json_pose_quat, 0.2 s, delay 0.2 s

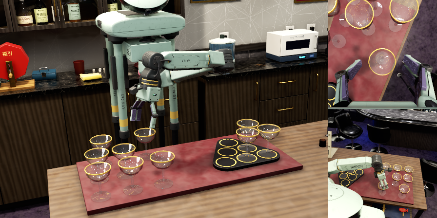R 594 -151 169, 9 -24 -97, -93 -36 0, 101. Base. Camera 1957 -476 714, -90 27 -33, 30 95 -5
{"arm": {"position": [0.594, -0.151, 0.169], "rotation": [0.073, 0.816, -0.563, 0.108], "gripper": 0.101}, "base": [0.000, 0.000, 0.000]}

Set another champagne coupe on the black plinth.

{"arm": {"position": [0.594, -0.150, 0.147]}}
